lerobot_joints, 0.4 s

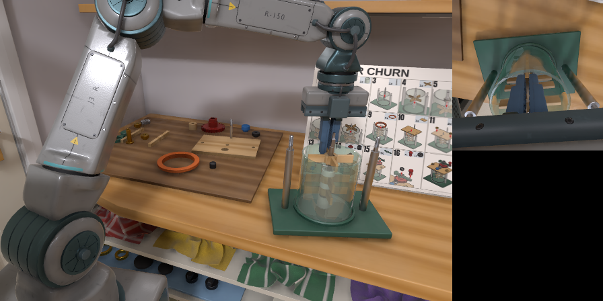R joints 17 28 -58 86 23 79 -85, 330 -427 139, -1 -1 -100, 14 -99 1, 4. Torso joints 393. Base. Camera -259 -333 390, 89 17 -42, 19 -98 0
{"j1.pos": 17.2, "j2.pos": 27.7, "j3.pos": -58.4, "j4.pos": 85.7, "j5.pos": 23.3, "j6.pos": 79.5, "j7.pos": -84.7, "grip.pos": 4, "t1.pos": 392.8, "forward.pos": 0.0, "left.pos": 0.0, "turn_left.pos": 0.0}

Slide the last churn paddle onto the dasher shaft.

{"j1.pos": 17.2, "j2.pos": 28.2, "j3.pos": -57.8, "j4.pos": 87.9, "j5.pos": 23.7, "j6.pos": 77.0, "j7.pos": -85.1, "grip.pos": 0, "t1.pos": 393.9, "forward.pos": 0.1, "left.pos": 0.0, "turn_left.pos": 0.0}
